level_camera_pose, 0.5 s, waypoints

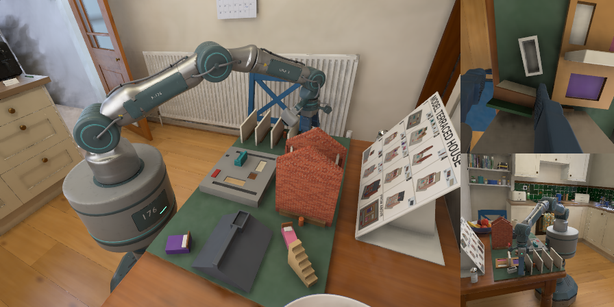R 271 558 878, 1 100 0, -64 1 -77, 83. Base. Camera 1341, -5 57 82, 100 9 0
R568640469501600500436501423083 B500500500

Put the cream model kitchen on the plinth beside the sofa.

R568637469501600500435501424056 B501500500
